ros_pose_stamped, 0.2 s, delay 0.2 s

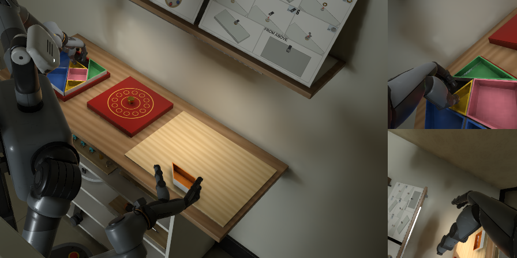R 354 -317 407, 53 84 13, 82 -48 -31, 96, tips 17 -13 122, 29 106 123, 6 107 125, -18 107 121. L 369 706 57, 7 3 -100, -93 -37 -7, 19, tips 17 -29 123, 25 -65 125, 6 -64 124, -13 -40 64. Base. Camera -78 -1035 1399, 39 61 -69, 89 -44 12
right_pose: {position: {x: 0.3543, y: -0.3169, z: 0.4065}, orientation: {x: -0.621, y: -0.223, z: -0.594, w: 0.460}}
right_gripper: {position: 0.0960}
right_thumb: {thumb_x: 0.0168, thumb_y: -0.0127, thumb_z: 0.1219}
right_index: {index_x: 0.0291, index_y: 0.1060, index_z: 0.1235}
right_middle: {middle_x: 0.0056, middle_y: 0.1070, middle_z: 0.1246}
right_ring: {ring_x: -0.0180, ring_y: 0.1068, ring_z: 0.1211}
left_pose: {position: {x: 0.3692, y: 0.7059, z: 0.0571}, orientation: {x: -0.827, y: 0.562, z: -0.019, w: 0.032}}
left_gripper: {position: 0.0188}
left_thumb: {thumb_x: 0.0166, thumb_y: -0.0292, thumb_z: 0.1231}
left_index: {index_x: 0.0251, index_y: -0.0647, index_z: 0.1247}
left_middle: {middle_x: 0.0056, middle_y: -0.0643, middle_z: 0.1245}
left_ring: {ring_x: -0.0132, ring_y: -0.0401, ring_z: 0.0638}
base: {forward: 0.0000, left: 0.0000, turn_left: 0.000}

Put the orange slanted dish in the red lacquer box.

right_pose: {position: {x: 0.3543, y: -0.3171, z: 0.4064}, orientation: {x: -0.621, y: -0.223, z: -0.594, w: 0.460}}
left_pose: {position: {x: 0.3731, y: 0.6865, z: 0.0754}, orientation: {x: -0.827, y: 0.561, z: -0.025, w: 0.025}}
left_gripper: {position: 0.0194}
left_thumb: {thumb_x: 0.0167, thumb_y: -0.0283, thumb_z: 0.1231}
left_index: {index_x: 0.0254, index_y: -0.0651, index_z: 0.1248}
left_middle: {middle_x: 0.0056, middle_y: -0.0650, middle_z: 0.1249}
left_ring: {ring_x: -0.0132, ring_y: -0.0402, ring_z: 0.0667}
base: {forward: 0.0000, left: 0.0001, turn_left: 0.000}
